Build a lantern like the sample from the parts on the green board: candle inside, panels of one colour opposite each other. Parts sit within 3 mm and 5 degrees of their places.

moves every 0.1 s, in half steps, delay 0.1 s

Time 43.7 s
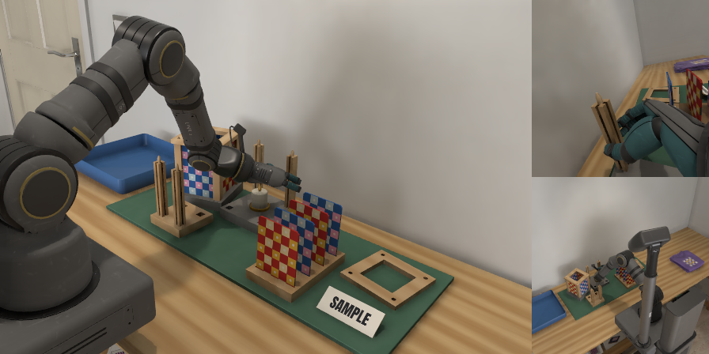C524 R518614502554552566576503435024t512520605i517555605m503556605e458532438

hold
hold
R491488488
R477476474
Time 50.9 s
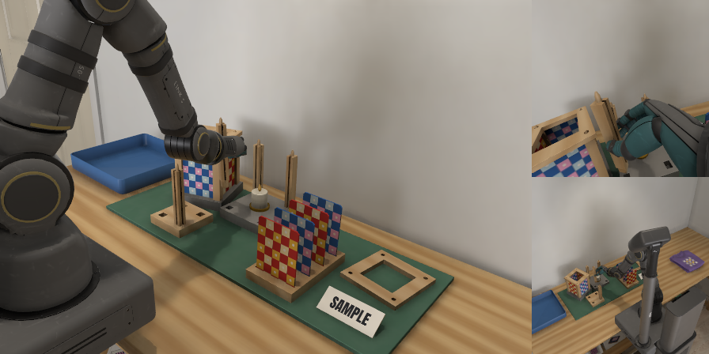C524 R481596497471556578593499536014t512526605i518552606m504553605e448507411

R517524514498448500500
R519524517498446500500t502507498i499495498
R517524516498448500500
R515526514498452500500
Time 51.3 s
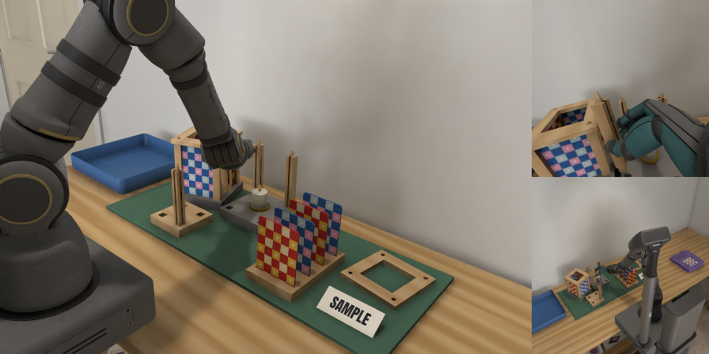C524 R482599499453557568582499558014t513526605i518552606m504553605e459513410

R510532509498464500500
R507538506498476500500
R503530503
hold
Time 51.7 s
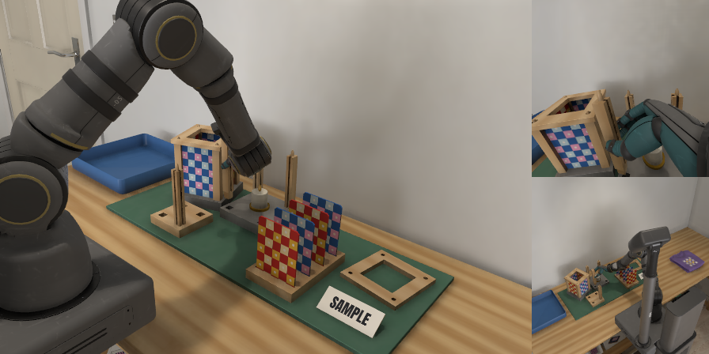C524 R484604500439557555567500574014t513526604i518552606m504553605e468519412

hold
hold
hold
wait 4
R500502498502502500500
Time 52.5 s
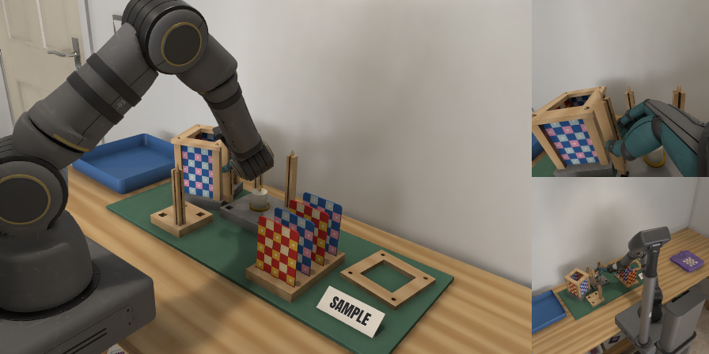C524 R484606500438558554566500576014t513526604i518552606m504553605e469521413

R503506495505504503500
R506508493509506506500
R506510493507506504500
R503512497
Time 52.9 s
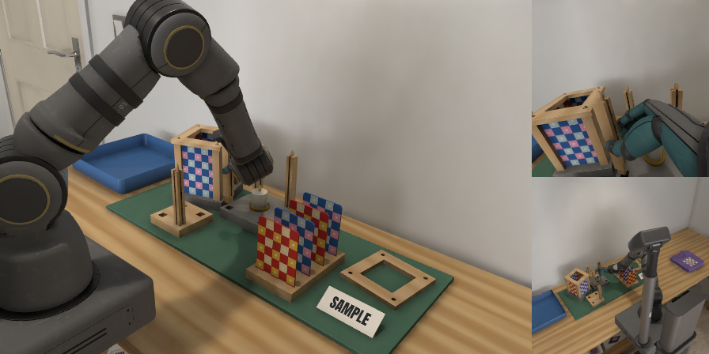C524 R484607500438556556567499574014t513526604i518552606m504553605e470522412

R502514499
R500514498
R500512498
R500512500
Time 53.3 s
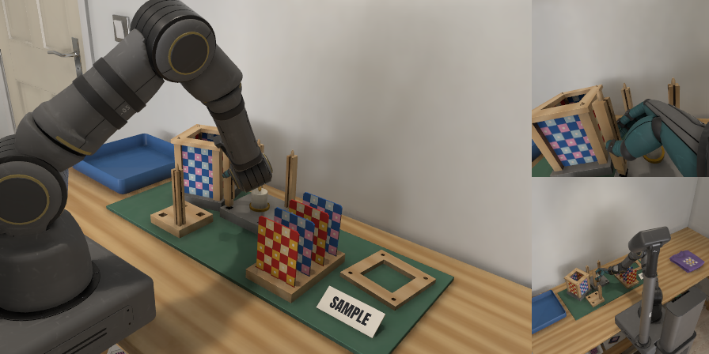C524 R484609499439554558568498573014t513526604i518552606m504553605e472524412

R500512500
R502514500
R502514500
R502512500
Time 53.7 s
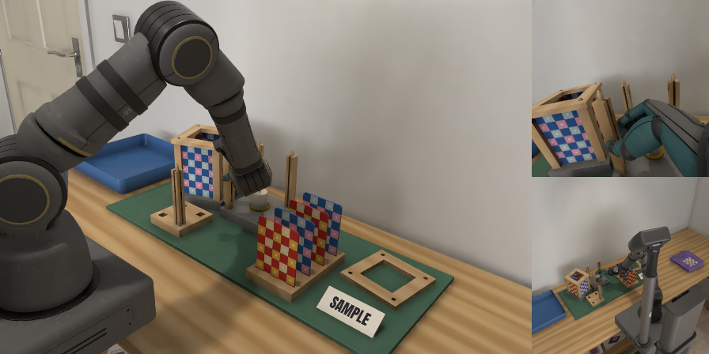C524 R484611499439554558568498573014t513526604i518552606m504553605e472525413

R500512500
R500512500t500506499
R500512498
R500512498
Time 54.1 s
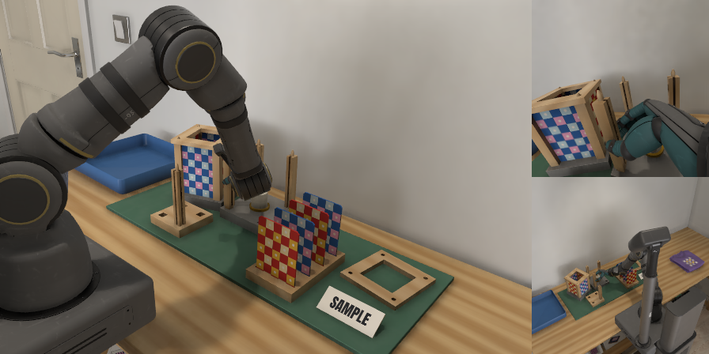C524 R484613500439554558568498573014t513525605i518552605m504553605e474527413

R500512498
R500512500
hold
hold
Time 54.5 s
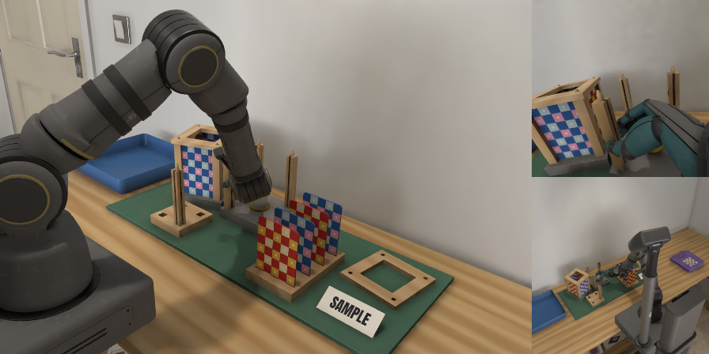C524 R484615499439554558568498573014t513525605i518552605m504553605e474528414

R500498500
hold
hold
hold
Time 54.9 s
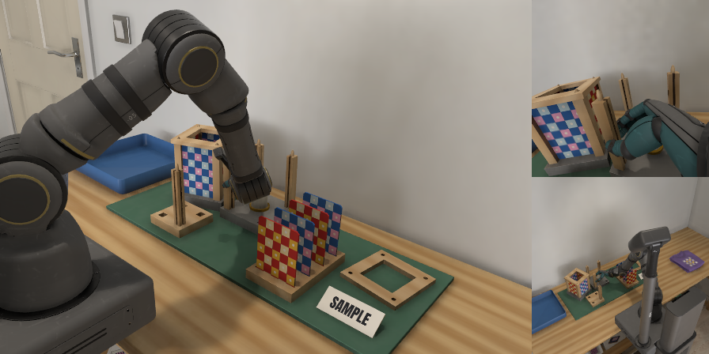C524 R484615499439554558568498573014t513525605i518552605m504553605e474528414

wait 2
Rt500503499i500498499m500499499
R500498500t501500500i500499500m500499500
Rt500499500i500501500m500501500
Rt500498500i500502500m500502500
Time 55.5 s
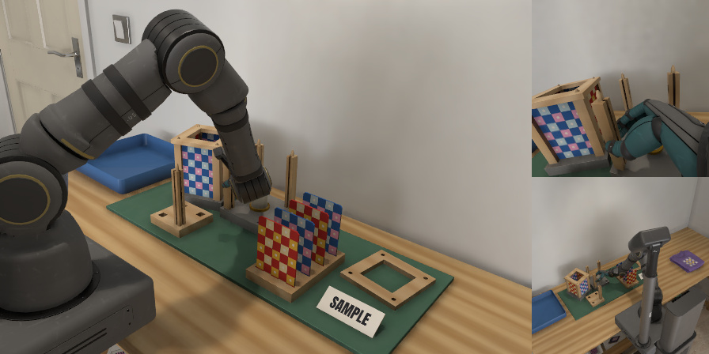C524 R484615499439554558568498573016t513524605i518552606m504553605e474528414

Rt500498500i500503500m500503500
Rt500497500i500503500m500504500
Rt500493500i500509500m500509500
Rm500506500
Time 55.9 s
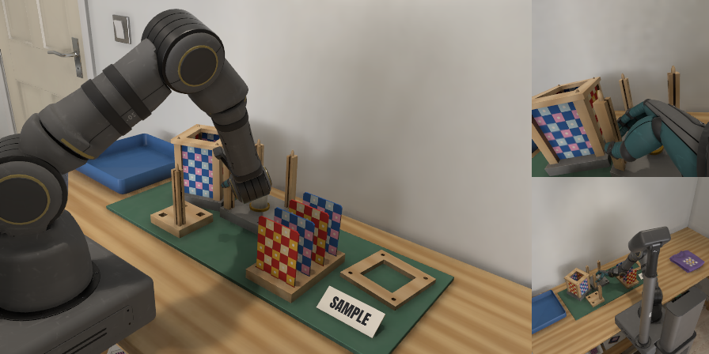C524 R484614500439554558568498573022t513522605i518555606m504556605e474528414

hold
R505496497
R515486487
R526472475500498500500
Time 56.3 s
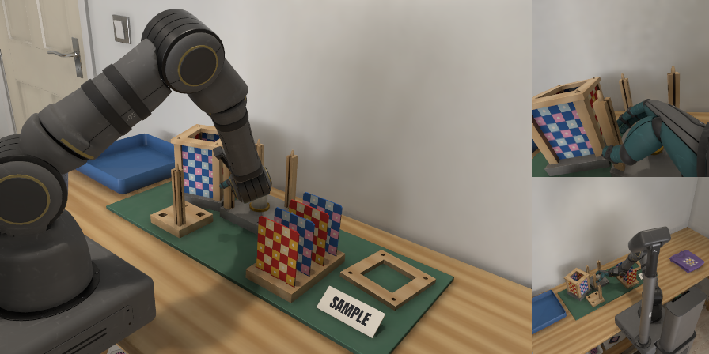C524 R485614499439554558568498573033t513516605i518563605m504562605e474528414

R534456467499486498500i500499500
R535448465497472495500
R531442466496460493500
R528442468496454493500
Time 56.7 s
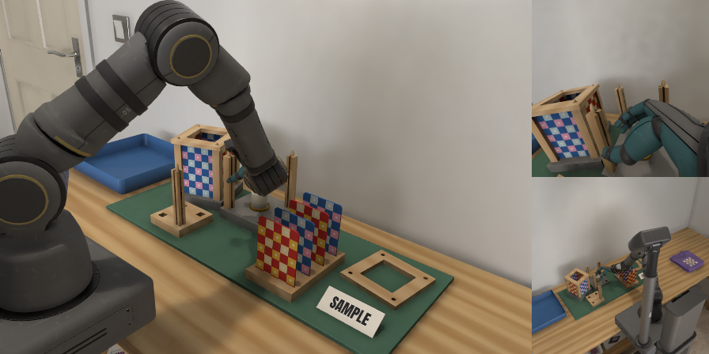C524 R489608495435555553562497579033t513516605i518562605m504562605e473525411

R523444471494450490500
R519448472494450490500
R512456476492450490500
R503464478492450490500
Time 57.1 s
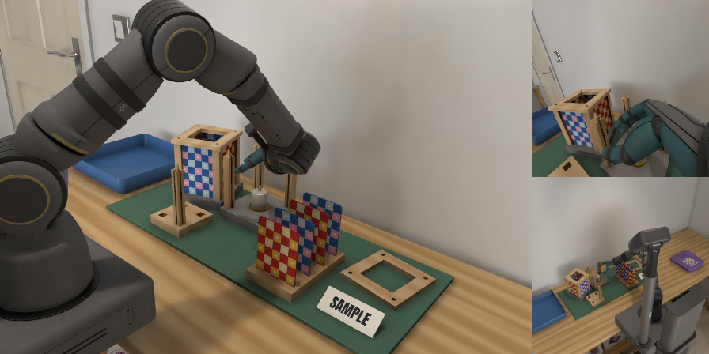C524 R492600490428559536542497591033t513516605i518562605m504562605e472524411

R494470482495450488500
R483478486496450489500
R468486488499450487500
R455494491501450486500
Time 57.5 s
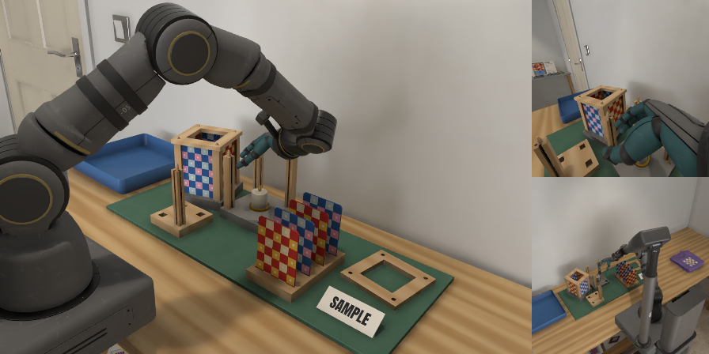C524 R491595486425565511513498599033t513516605i518562605m504562605e472525414

R440502494504450484500
R427512497504450484500
R412524500504452484500
R403532502502454484500e479490520
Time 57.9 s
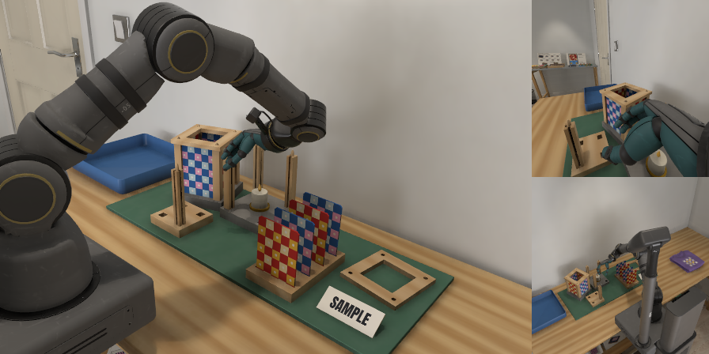C524 R482596484431572492486497599033t513516605i518562605m504562605e470525417

R400536505502454484500
R408534507504454484500
R423530511504454482500
R441522513504452484500
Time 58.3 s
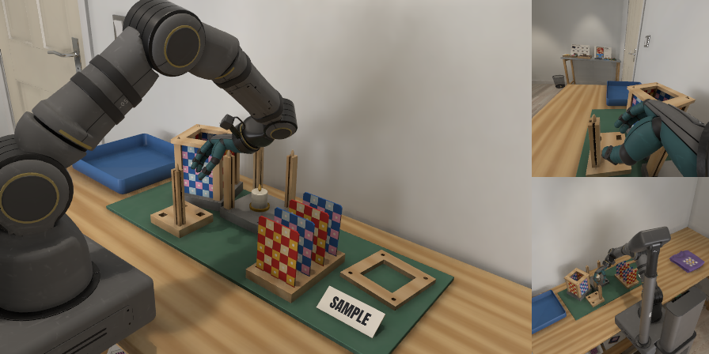C524 R467602485441577477461498592033t513516605i518562605m504562605e467524421

R462516512500450490500
R481510512499450498500
R497508514495450503500
R503510513495454505500e494562562
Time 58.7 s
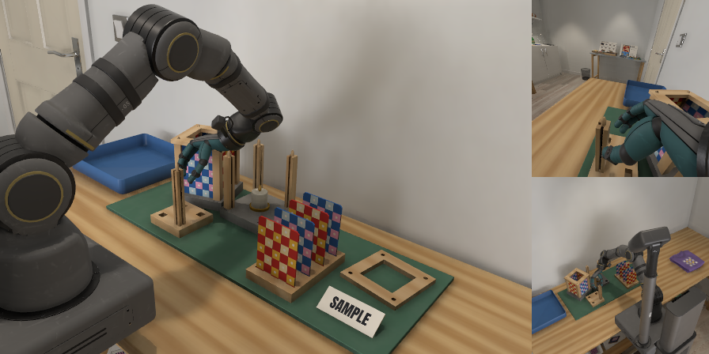C524 R461604486453580463438500579033t513516605i518562605m504562605e465527427

R499520504495466503500e486546552
R493528496498480501500
R492524492
hold
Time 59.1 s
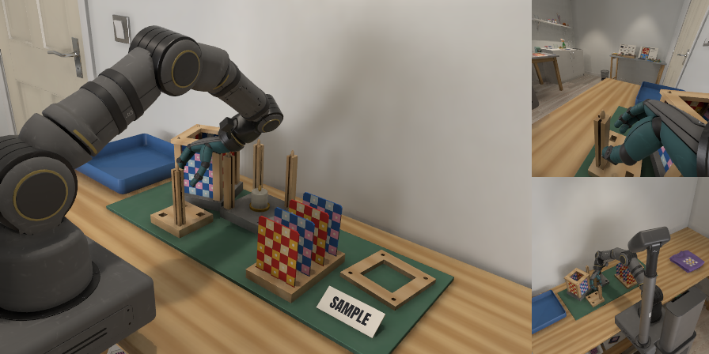C524 R461607487459579454425500566033t513516605i518562605m504562605e464535435

hold
hold
hold
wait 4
R497510495
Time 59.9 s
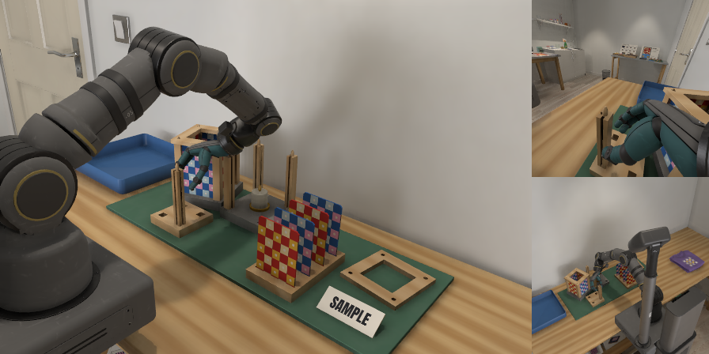C524 R461609486459579453425500566033t513516605i518562605m504562605e464535436

R492518490t500504500i500497500m500498500
R489524485t500507500i500494500m500495500
R489526485
R489526485t500506500i500494500m500495500
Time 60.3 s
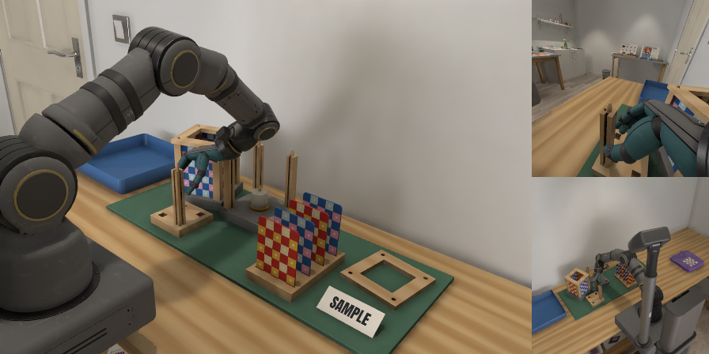C524 R459611485459579453425500566026t513520605i518558606m504559605e464535436

R491524488t500505500i500494500m499495500
R492516490t499505500i500494500m499495500
Rt499506499i500494499m500495500
Rt500501499i500499499m500495500
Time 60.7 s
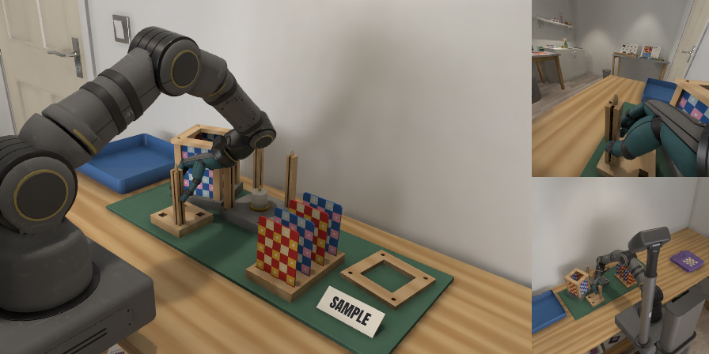C524 R458615483459578453425500566016t513525605i518553606m503553605e464535436

Rt500505499i500496499m500499500
Rt501510497i500494498m500499499
Rt501515496i500492498m500498498
Rt501513496
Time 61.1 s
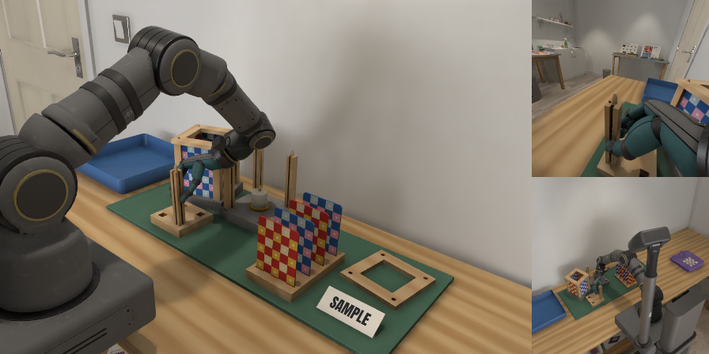C524 R458615483459579453425500566014t513525605i518552605m503553605e464535436

hold
R502496500t500511497
R502480500t500509498i499493498
R502460500t500508498
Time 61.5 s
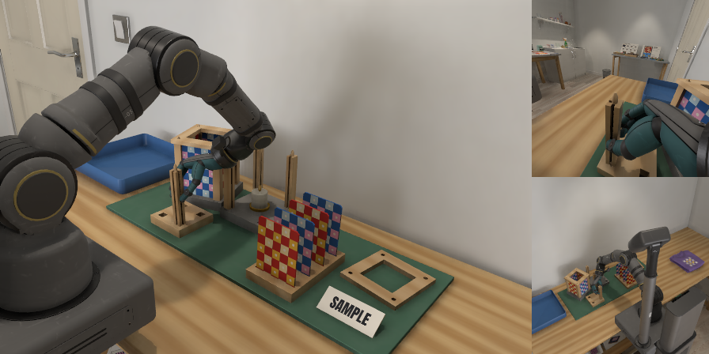C524 R458615483459579453425500566014t513527605i518552606m503553605e464535436

R504446501500504500500t501508498i499494498
R506442501500512500500t501508498
R506456499500524500500t501507498i499495498m501498499
R506474499500536500500
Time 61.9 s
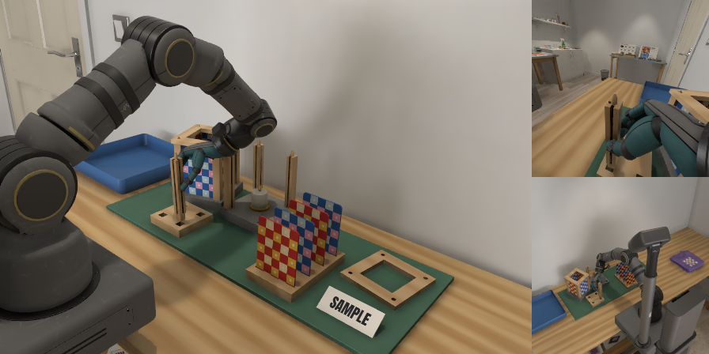C524 R458607483458579455427500568014t513526605i518552606m503553605e462531434

R507488497500544502500i500495499
R507496497500548502500
R507498497500550500500
R507498497500552500500
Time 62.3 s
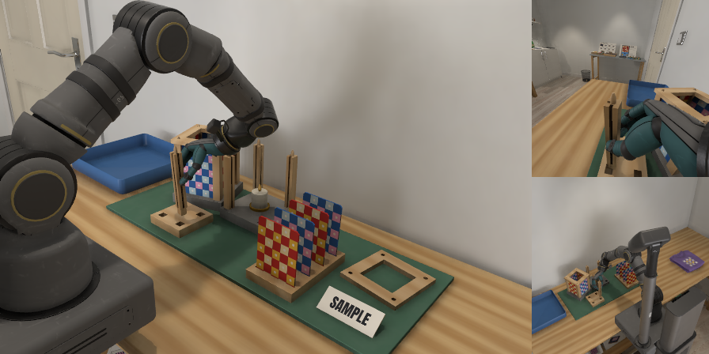C524 R459605484448578466445500583014t513526605i518552606m504553605e461525429

R507500497500552500500
R507500496500552500500e491464461
R505500495500552500500
R505500497500552500500
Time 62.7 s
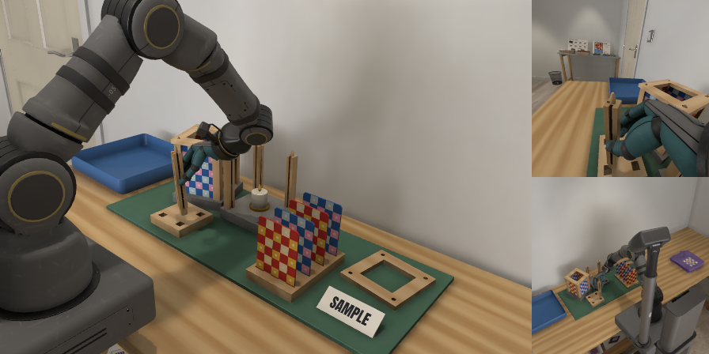C524 R459605484442578479467500594014t513526605i518552606m504554605e460520424

R503500497500550500500
R501500496500550500500
R501498494500550500500
R503498495500552500500t502507498
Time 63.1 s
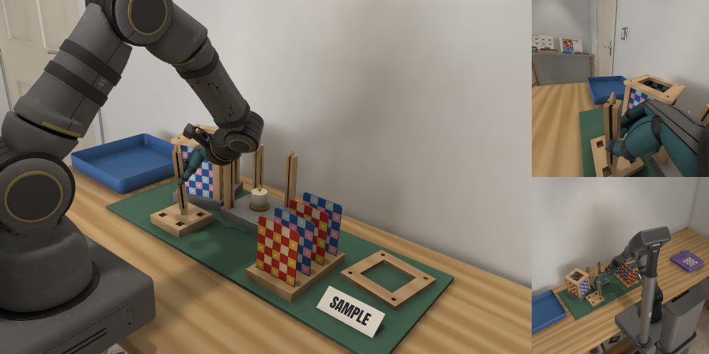C524 R460605484438578498497500600014t513526605i518552606m504554605e457514418

R503500495500552500500
R503500497500552500500
R503500495500550500500
R505500495500550500500
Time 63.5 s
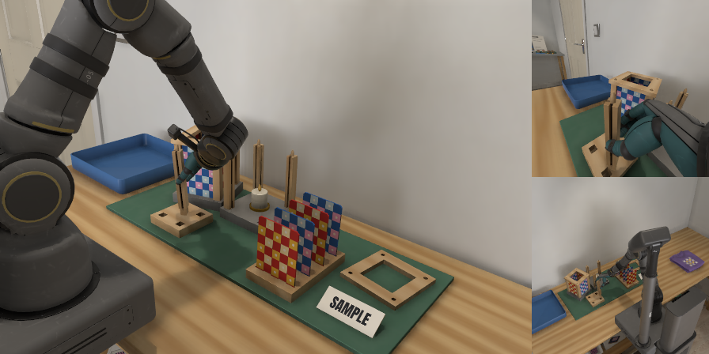C524 R460605484440578516526500597014t514526605i518552606m504553605e453510414

R509502496500550500500
R513502497498552500500
R519502498498552500500
R521502499498550500500
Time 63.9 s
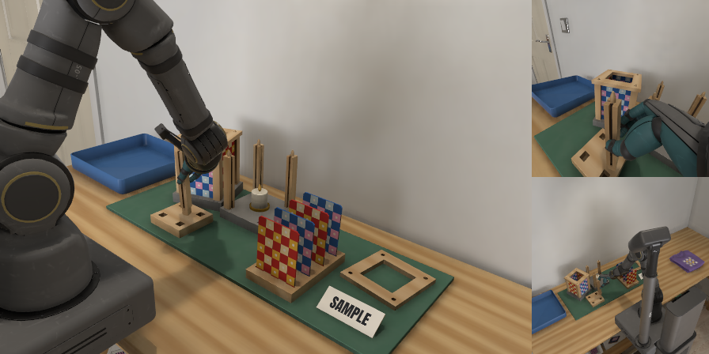C524 R462605484447578532551500586014t514526605i518552606m504553605e448507410

R527502498500550500500
R533502500500552500500
R537502499500552500500
R539502499498550500500
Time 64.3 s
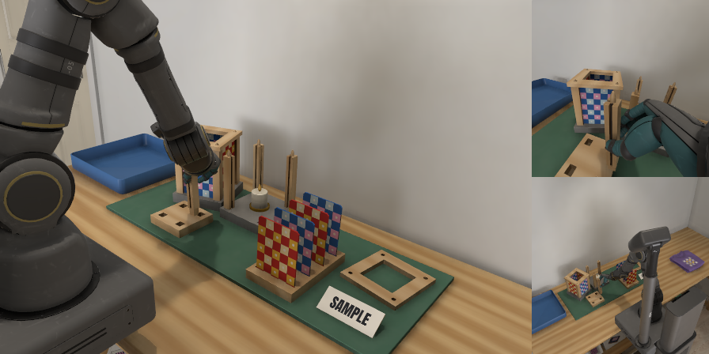C524 R466606485457578545573500569014t514526605i518552606m504553605e444505409

R529502499498536500500
hold
hold
hold
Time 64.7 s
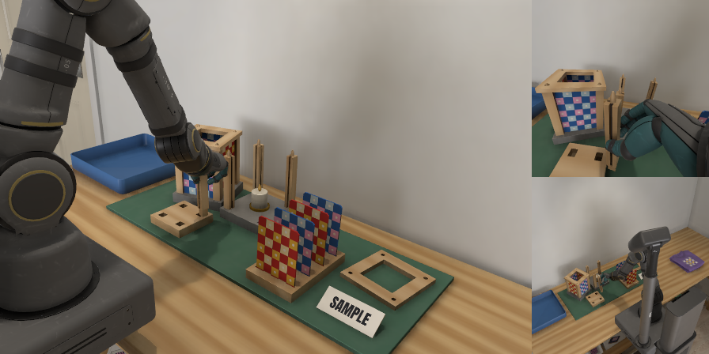C524 R471606485466579551584500554014t514526605i518552606m504553605e442505410

hold
hold
R518500500500516500500
R535500500500532500500
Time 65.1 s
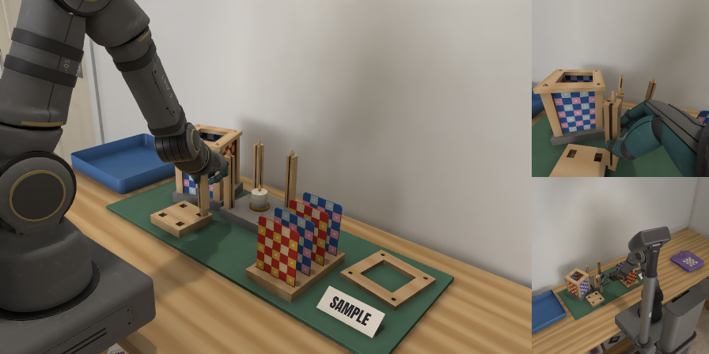C524 R471606485467579552585500553014t514526605i518552606m504553605e442505410

R548500499500544500500
R553502500500548500500
R556502499500550500500
R555500501500552500500
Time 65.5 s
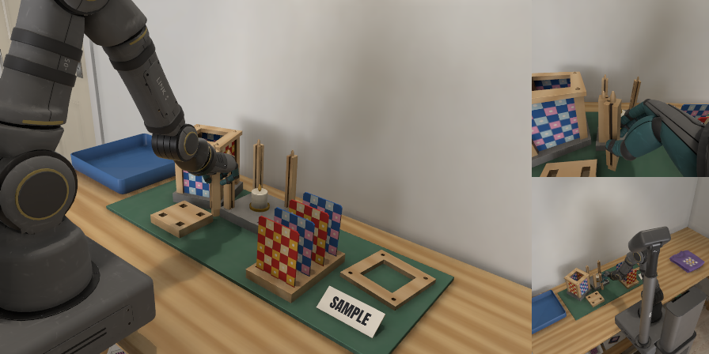C524 R478606485479579558594500533014t514526605i518552606m504553605e441505411

R551500500500552500500
R548500499500552500500
R544498498498552500500
R541498499498552500500
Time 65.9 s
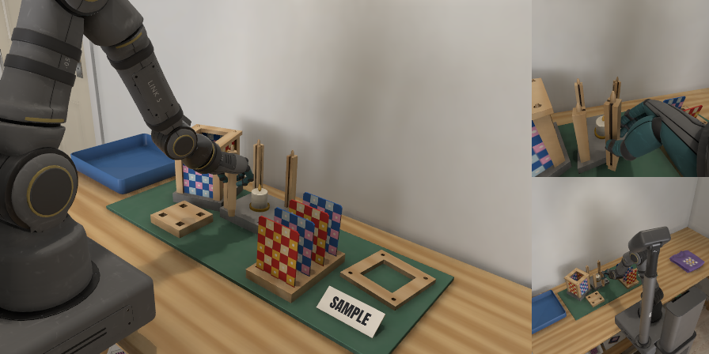C524 R487606485496579562600501506014t514526605i518552606m504553605e439506416

R537498499498552500500
R533496500500552500500
R529496499500552500500
R527494500500554500500
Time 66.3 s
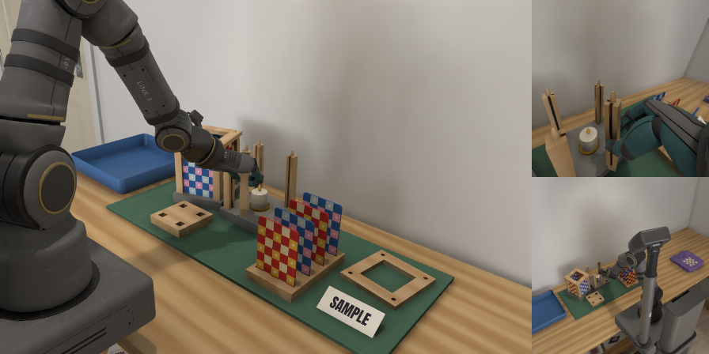C524 R493606485513579560598500479014t514526605i518552606m504553605e436507421

R523496497500554500500
R521494497500552500500
R524490495500552500500
R526486494500550500500
